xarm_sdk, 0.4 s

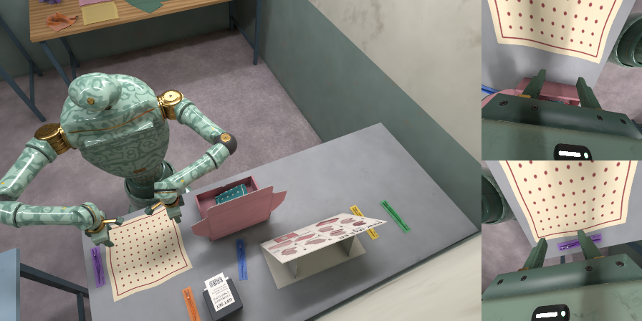R 471 -163 942, 0 0 -100, 100 -3 0, 60. L 478 105 942, 0 -1 -100, -100 4 0, 60. Base. Camera 1000 160 2039, -50 22 -84, 39 92 1
right.set_servo_cartesian([470.9, -163.2, 942.5, 179.9, 0.0, 88.5])
right.set_gripper_position(461)
left.set_servo_cartesian([478.1, 104.8, 942.2, 179.7, -0.3, -92.3])
left.set_gripper_position(464)
base.move(0.0, 0.0, 0.0)

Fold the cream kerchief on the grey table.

right.set_servo_cartesian([471.1, -162.4, 942.4, 179.9, 0.1, 88.5])
left.set_servo_cartesian([478.6, 106.1, 942.0, 179.7, -0.4, -92.3])
base.move(2.2, -51.7, 0.0)
